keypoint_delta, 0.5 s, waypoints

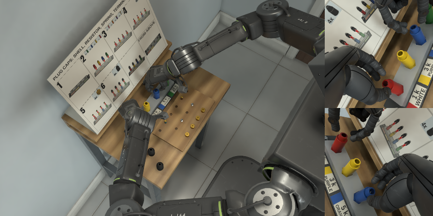R -44 1106 548, 0 100 0, -100 0 7, 19, tips 13 23 104, 20 56 106, 5 55 105, -8 34 54, -18 34 48. L -112 1106 447, 1 100 0, 44 0 -90, 20, tips 13 -23 104, 20 -56 105, 5 -56 105, -8 -33 55, -18 -33 50. Base. Camera 1189, -2 92 39, 100 2 0

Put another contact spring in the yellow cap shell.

R506484498505500500496500501t500499500i499500500m500500501r500500501l500499502 L506488500499500503503500496t500499500i500501500m500500500r500500500l500500499 B500500500
